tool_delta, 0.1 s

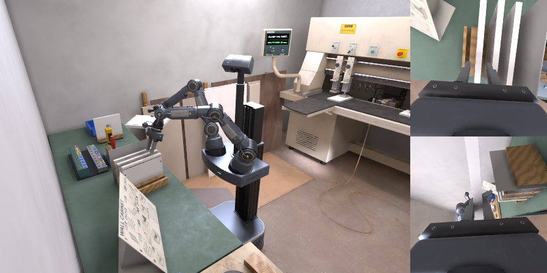R -371 629 1630, -19 1 -98, 0 100 1, 18. L -332 705 1300, -33 91 -26, -64 -2 76, 37. Base. Camera 946, 0 43 90, 100 1 0

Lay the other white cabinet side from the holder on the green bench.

R500499500502500500483 L498502518502500500500 B500500500
